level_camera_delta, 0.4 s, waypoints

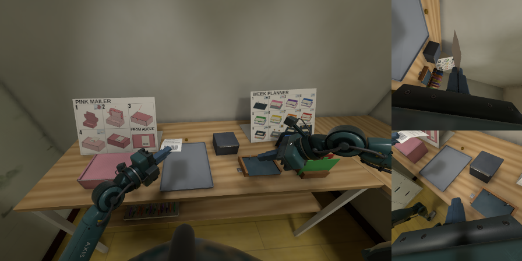R 231 365 319, -54 74 40, 59 -1 81, 0. L -101 357 343, 58 6 81, 0 -100 7, 0. Base. Head -4 38. Camera 570, 0 61 79, 100 0 0

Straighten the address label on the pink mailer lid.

R500500500500500500501 L500500500500500500499 B524560500
